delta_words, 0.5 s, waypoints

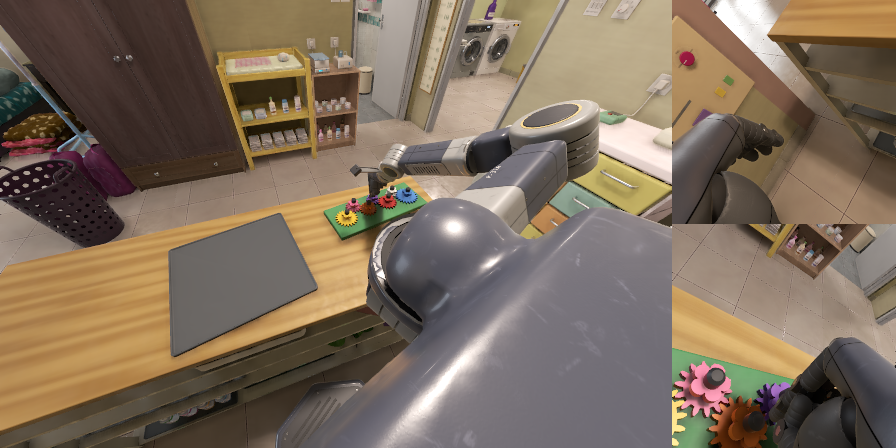R 131 528 620, 0 100 0, -10 0 99, 0, tips 21 44 81, 17 50 125, 6 43 75, -10 40 66, -22 39 60. L -494 545 -197, 0 100 0, 98 0 -18, 96, tips 15 12 123, 21 -106 124, 4 -106 125, -13 -107 122, -28 -104 102. Base. Head -50 48. Camera 1420, 0 74 67, 100 0 0

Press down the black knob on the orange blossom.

R left 4 down 8 near 7 tipaway 0t501501500i501499500m500500500r500500500l500499500 L away 1 tipaway 0 B500500500
